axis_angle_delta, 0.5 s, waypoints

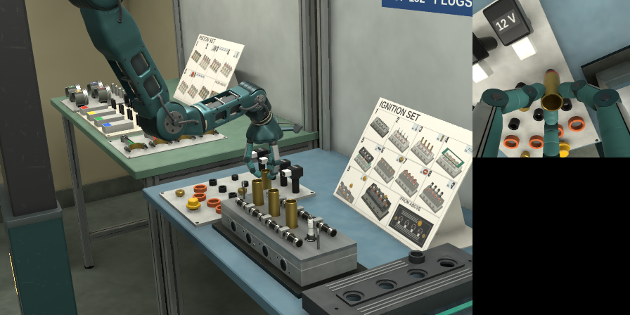R 517 152 83, 0 0 -100, -79 -62 0, 21, tips 0 -17 152, 16 9 152, -18 10 152. Base. Camera -204 -1389 715, 36 87 -33, 92 -40 -6

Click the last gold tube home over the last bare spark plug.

position: -0.9 -10.1 6.4; rotation: 0.12 -0.04 -0.99 4.8; gripper: 0.5; thumb: 0.0 2.0 -1.1; index: -2.5 -1.4 -1.7; middle: 2.6 -1.5 -1.7
base: 0.0 0.0 0.0
